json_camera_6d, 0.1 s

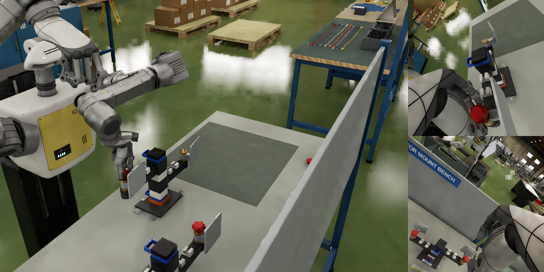R -251 -100 805, -1 87 49, 86 26 -44, 22, tips 15 24 122, 17 78 123, 7 47 80, -11 43 71. L -253 114 1208, -4 94 34, -11 33 -94, 32, tips 14 -25 134, 26 -73 135, 6 -75 135, -11 -45 61. Base. Camera 940, 1 -87 -50
{"right": {"position": [-0.251, -0.100, 0.805], "rotation": [0.508, -0.418, 0.753, 0.861, 0.258, -0.438], "gripper": 0.022, "thumb": [0.015, 0.024, 0.122], "index": [0.017, 0.078, 0.123], "middle": [0.007, 0.047, 0.080], "ring": [-0.011, 0.043, 0.071]}, "left": {"position": [-0.253, 0.114, 1.208], "rotation": [0.994, 0.075, -0.086, -0.106, 0.333, -0.937], "gripper": 0.032, "thumb": [0.014, -0.025, 0.134], "index": [0.026, -0.073, 0.135], "middle": [0.006, -0.075, 0.135], "ring": [-0.011, -0.045, 0.061]}, "base": [0.000, 0.000, 0.000]}

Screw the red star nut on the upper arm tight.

{"right": {"position": [-0.251, -0.101, 0.805], "rotation": [0.508, -0.418, 0.753, 0.861, 0.258, -0.438], "gripper": 0.022, "thumb": [0.016, 0.024, 0.122], "index": [0.017, 0.078, 0.123], "middle": [0.007, 0.047, 0.080], "ring": [-0.011, 0.043, 0.070]}, "left": {"position": [-0.253, 0.115, 1.208], "rotation": [0.918, 0.210, -0.337, -0.389, 0.298, -0.872], "gripper": 0.017, "thumb": [0.017, -0.053, 0.126], "index": [0.024, -0.061, 0.131], "middle": [0.006, -0.061, 0.131], "ring": [-0.012, -0.047, 0.060]}, "base": [0.000, 0.000, 0.000]}
